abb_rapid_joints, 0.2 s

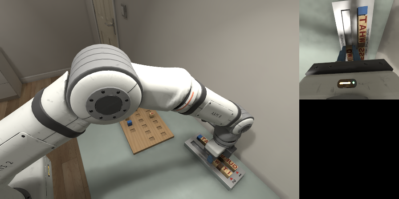R joints 13 54 71 0 55 73, 717 -146 884, 1 0 -100, 100 8 1, 19. Torso joints 511. Base. Camera 360 -267 1417, 39 65 -65, 87 -50 1
MoveAbsJ [12.6,53.7,71.1,0.0,54.6,72.7], vmax, fine, tool0;
g_MoveTo 18.9;
Set_torso [510.6];
Set_base [0.0,0.0,0.0];

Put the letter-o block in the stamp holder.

MoveAbsJ [12.6,53.8,71.0,0.0,54.5,72.3], vmax, fine, tool0;
g_MoveTo 33.9;
Set_base [-0.2,0.0,0.0];
